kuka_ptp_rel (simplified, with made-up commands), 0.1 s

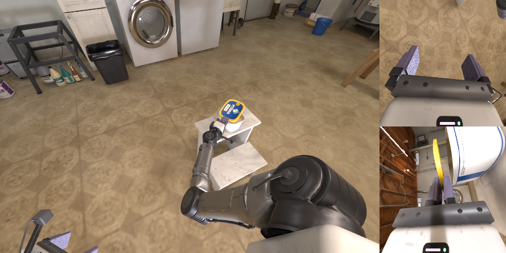R joints 29 -8 84 88 -128 -19 10, 269 -695 615, -16 -99 -5, 1 5 -100, 9. L joints 57 31 -61 108 -96 82 -13, 463 40 777, -11 -51 -85, -98 -11 19, 94. Torso joints 391. Base. Camera 193 -69 1295, 27 -57 -78, -90 -43 0

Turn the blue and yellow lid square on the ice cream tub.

R: PTP_REL {A1 -1.31, A2 -0.33, A3 1.02, A4 1.98, A5 1.44, A6 5.88, A7 -0.24}
R: GRIP(0.1)
